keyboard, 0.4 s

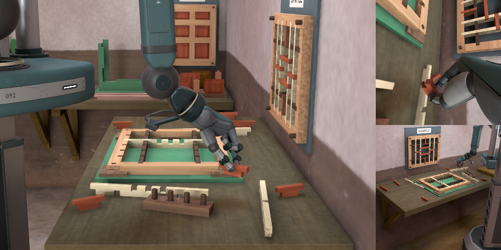R 99 330 1066, 41 83 -37, 68 -1 73, 1, tips 16 36 124, 16 58 125, 6 45 62. Base. Camera 413, 0 22 97, 100 -1 0

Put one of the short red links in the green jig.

> w1 x1 B 31 3 10.1
